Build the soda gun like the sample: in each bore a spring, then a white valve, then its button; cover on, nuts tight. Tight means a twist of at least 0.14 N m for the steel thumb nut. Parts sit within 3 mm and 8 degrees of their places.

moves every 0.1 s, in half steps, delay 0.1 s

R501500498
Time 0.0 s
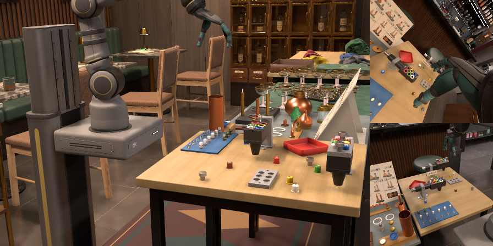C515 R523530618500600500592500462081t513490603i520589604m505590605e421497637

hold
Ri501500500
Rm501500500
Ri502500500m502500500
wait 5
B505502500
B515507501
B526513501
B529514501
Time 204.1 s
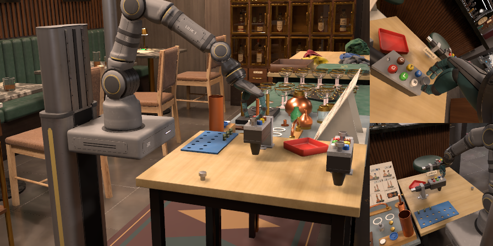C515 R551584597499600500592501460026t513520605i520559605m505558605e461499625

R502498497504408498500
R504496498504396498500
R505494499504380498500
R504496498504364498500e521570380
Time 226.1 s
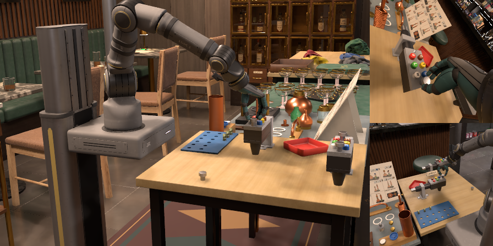C515 R551585596501600500595499530019t513524605i520555605m505555606e459505606

Rt500500499i500494500m500494500
Rt500502500i500498500m500499500
Rt501511497i499496498m500495497
Rt502521493i499492497m500491495
R499500497500502500500t503529488i498488495m499487493
R501500498500516500500t504527489
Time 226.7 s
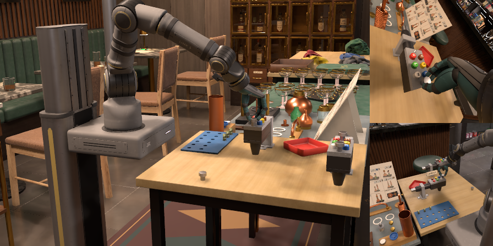C515 R551585597500600500595499531014t512526604i520553605m506553605e459506605

R500500500500534500500i498488496m499487494
R500502500499556502500
R500502500499570502500
R501502498499580502500
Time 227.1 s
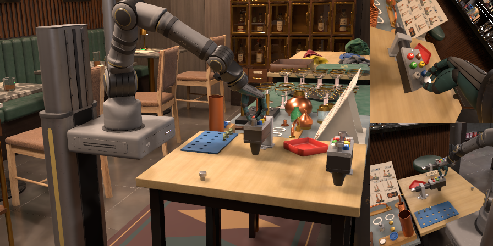C515 R551585597500600500599500511013t511526604i521552605m505553605e460502613

R501502498500584500500
R499502497500586500500
R499502497500584500500t508526489
R499500497500584500500
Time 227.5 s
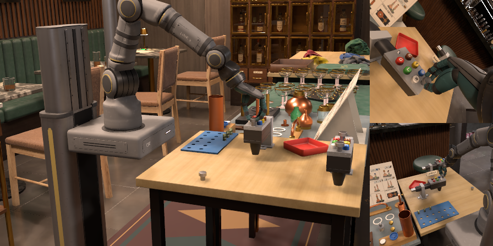C515 R551586597500600500594500465012t508527604i521551605m505553605e462499626

R499500497500590500500t511525489m499486493
R500500496498604499500
R499500495497614501500t513525489i496489495m500484493
R500500493497618501500
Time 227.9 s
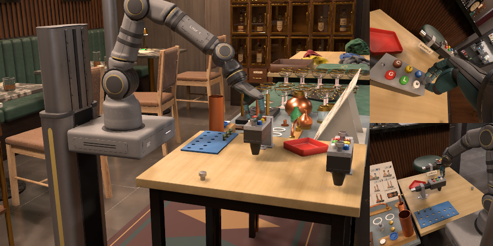C515 R551586597500600502564501423011t507528603i522551605m504553605e467500632

R500500496497616501500
R501500498497610501500t515525489i497487495m498486493
R502500501499602502500e573542501
R506500501500594500500t516524489m498491495
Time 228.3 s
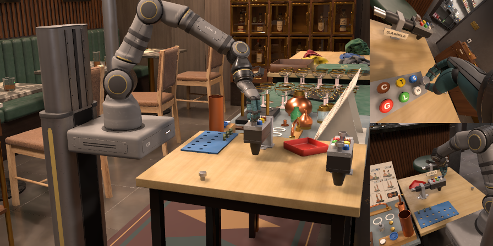C515 R551585596500600500505500400008t506530603i520552605m506548603e478505634

R508502502500582500500t509523491i498487496m499492497
R509504501500572500500
R509504501500552500500t508515494i499490497m500497499
Rt508510497i499492498m501498500
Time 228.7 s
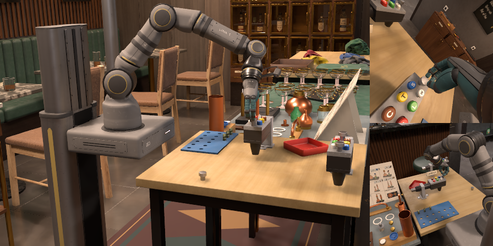C515 R550585596500600500459500409000t505536601i520550605m504544602e487512634

R509506501501512498500t508504500i499495499m501500501
Rt508499502i499498500m501501502
hold
R510506499
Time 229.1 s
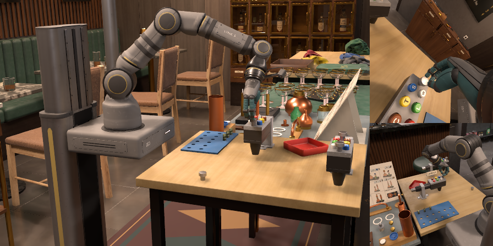C515 R550585596500600499451500413000t505537602i520551606m505546604e488513634

hold
Rt508495501i499500499m500503500
R507504500t507488503i500505500m500508501
Rt506484503i500507500m500511501
Rt507483503i500507500
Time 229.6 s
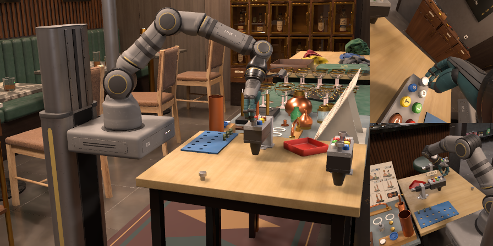C515 R551585596500600499451500413008t504533602i520555605m505553605e488513634

Rt509483503m500505500
Rt510485502i500502500
Rt507492501
Rt501500500
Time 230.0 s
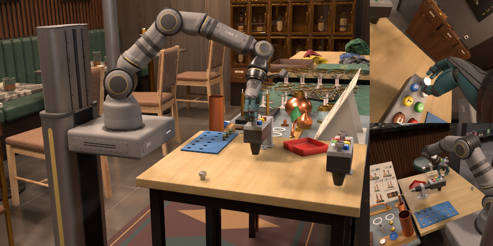C515 R551585597501600500451500413030t515516605i520559605m505558605e489513634

Rt498504500
hold
Rt498503500
hold
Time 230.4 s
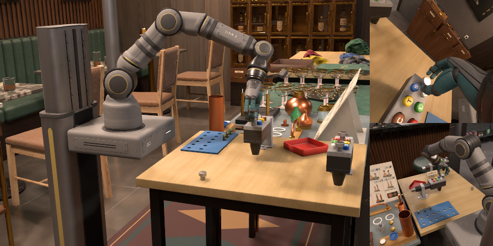C515 R551585597501600500451500413026t513520605i520559605m505558605e488513634

hold
R499482497500498500500
R496468495499494502500
R482466483500478500500
R469480470502460501500t500497500i500503500m500503500
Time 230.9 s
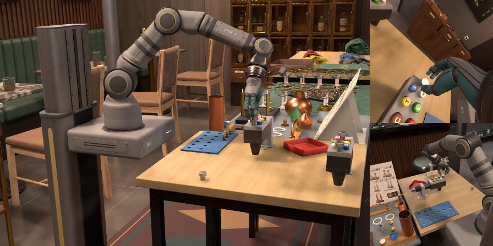C515 R551582596500600500454500411026t513520605i520559605m505558605e487511634

R454496457502442501500
R447506453500434500500
R443512451500428500500
R442516449500428500500
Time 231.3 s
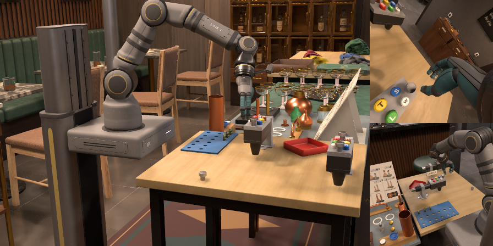C515 R543582589500600500487500401032t513517605i520562605m505561605e474503632

R443518448500426500500
R443522448500428500500
R444524449500428500500
R443526451500428500500
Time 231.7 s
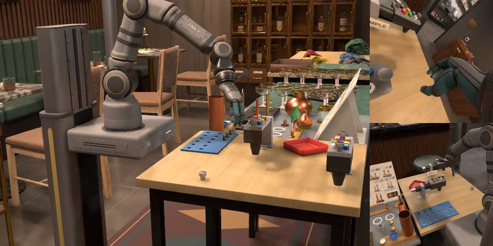C515 R533585580500600500529500404032t513517605i520562605m505561605e462498631

R448528454502430501500
R449528456503434499500
R456526460501442498500
R463522464499452497500
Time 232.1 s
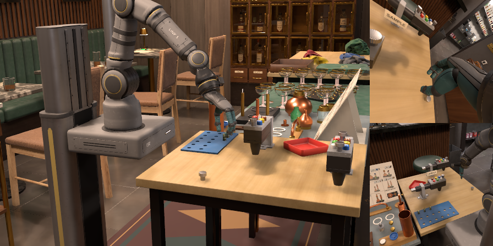C515 R525590573500600502563501422032t513517605i520562605m505561605e456497629

R470520468498458499500
R471522471497462501500
R469524470499460502500e480508451
R466530466500456500500e472512437
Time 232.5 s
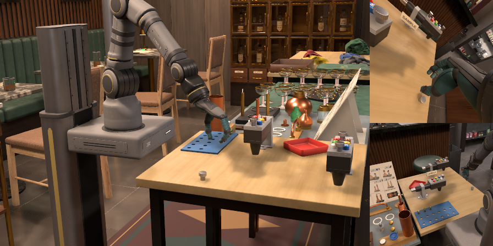C515 R520594568499600500579501438032t513517605i520562605m505561605e454498624

R462534462501450498500
R460544458500444496500
R458556457499442497500
R465562465499452497500
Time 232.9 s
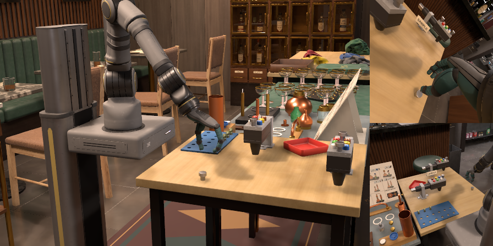C515 R513601562500600501593500464032t513517605i520562605m505561605e448501610

R475562476498466499500
R486546487
hold
hold
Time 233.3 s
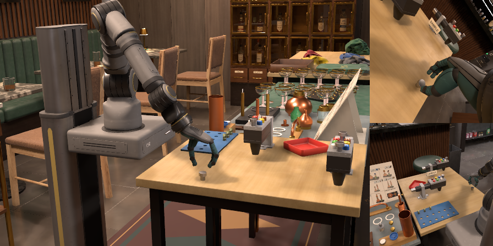C515 R510609559500600500598500478032t513517605i520562605m505561605e444507600

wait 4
R502500501
hold
hold
R502510501
R502520501502498501500
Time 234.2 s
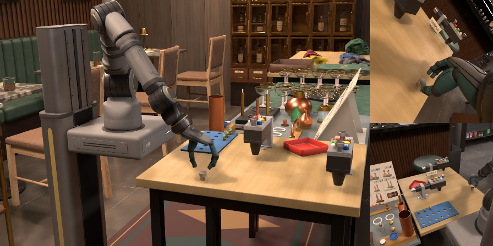C515 R510610559500600500598500478032t513517605i520562605m505561605e444507599

R502526501
R500526500
R500520500
R500516500
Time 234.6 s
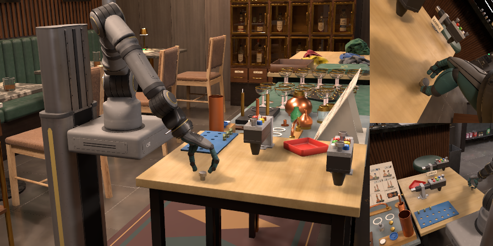C515 R510614559500600500598500479032t513517605i520562605m505561605e443510596

hold
hold
hold
Rt500504500i500497500m500497500
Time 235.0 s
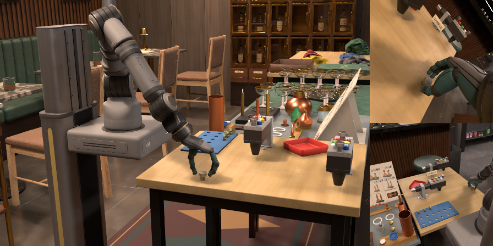C515 R510615559500600500598500479032t513517605i520562605m505561605e443511595

Rt500506500i500495500m500495500
Ri500495500m500495500
Rt500505500i500495500m500495500
Rt500504500i500495500m500495500
Rt500504500i500495500m500495500
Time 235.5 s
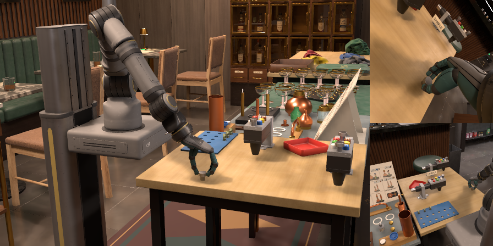C515 R510615559500600500598500479020t513523605i520556605m505555605e443511595

Rt500499500i500495500m500499500
Ri500495500
Rt500503499i500499499m500498499
Rt501509498i499499499m500496499
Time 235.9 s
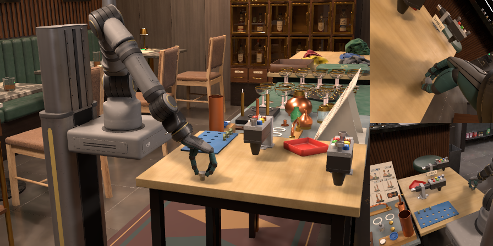C515 R510615559500600500598500479018t513522605i520551606m505554606e443511595

hold
Rt500507499m500497499
Ri500497500
hold
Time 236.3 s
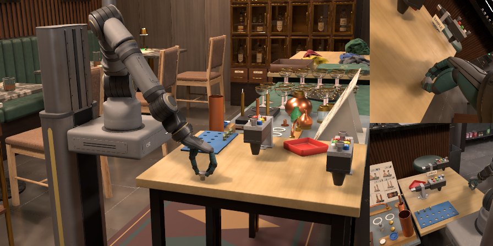C515 R510615559500600500598500479016t513524605i520552605m506554606e443511595

Ri500497499
hold
hold
R500482500t501507498m500496498
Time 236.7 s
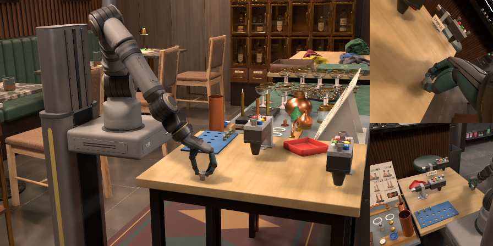C515 R510615559500600500598500479016t513524605i520552605m506553606e443511595

R503462502500498500500
R512432512500488500500
R524410526500476500500t500507498
R540400547500458500500
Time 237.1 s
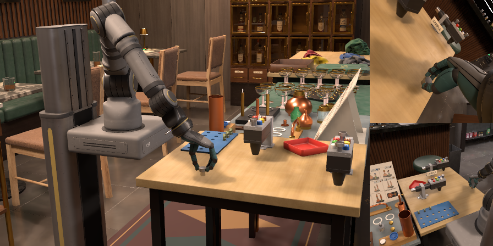C515 R511608560500600500598500482016t513524605i520552605m506553605e445506602

R554404562500444500500i499497499
R561418573500434500500t500508498
R565430575500430500500
R565442575500428500500
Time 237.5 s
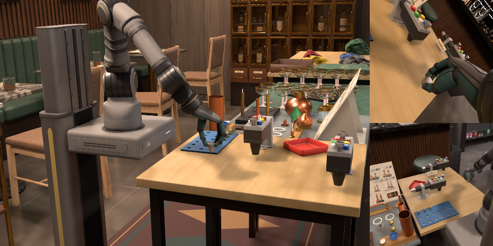C515 R519593570500600500599500513016t513524605i520552605m506553605e449502610

R567450576503428499500
R567456576503430499500
R567462576503430499500
R565466575500430500500
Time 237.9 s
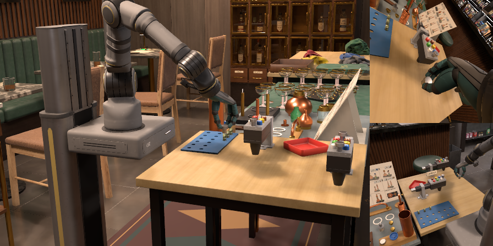C515 R530585583500600500586500551016t513524605i520552605m506553605e453504607

R565470575500430500500
R565474575500430500500
R566478578501430498500
R567482576501430498500
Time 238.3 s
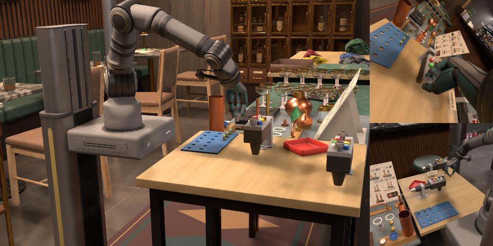C515 R541580596500600500559500581016t513524605i520552605m506553605e462509602

R567486576501430498500
R567490576500430500500
R565496575500432500500
R560506572500436500500
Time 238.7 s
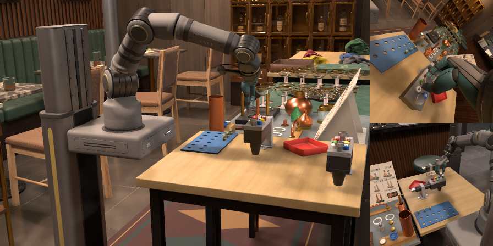C515 R552577609500600500522500598016t513524605i520552605m506553605e476518599

R553516564500442500500
R540526547500458500500
R527532530500472500500
R512526514
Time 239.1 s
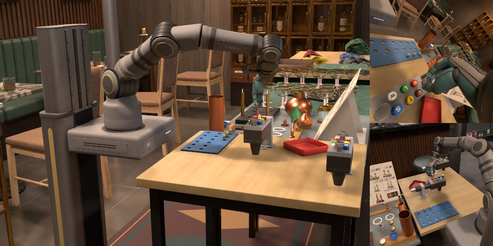C515 R560580619499600500491500600016t513524605i520552605m506553605e489528603

R504514505501494498500
hold
hold
hold
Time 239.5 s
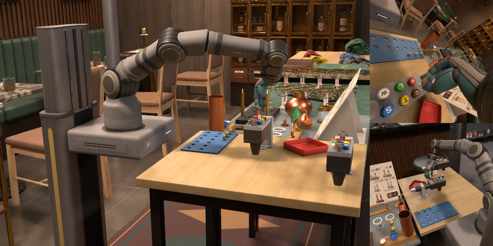C515 R561583620500600500486500599016t513524605i520552605m506553605e491529603

hold
hold
R498498499
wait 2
R497500498
R496502495
R496506495
R498510496
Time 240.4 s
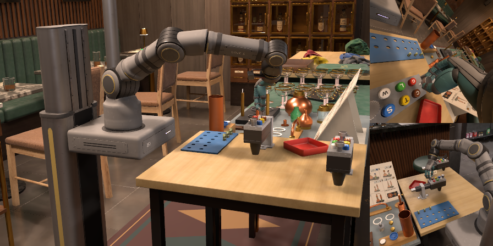C515 R561583620500600500487500599016t513524605i520552605m506553605e490529603

R498512499
R498510499
R500506500
hold
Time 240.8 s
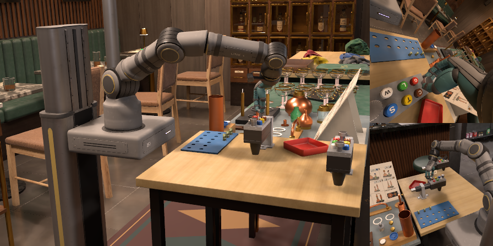C515 R561585620500600501486500599016t513524604i520552605m506553605e490529602

hold
hold
hold
Re502492508
Re505486519
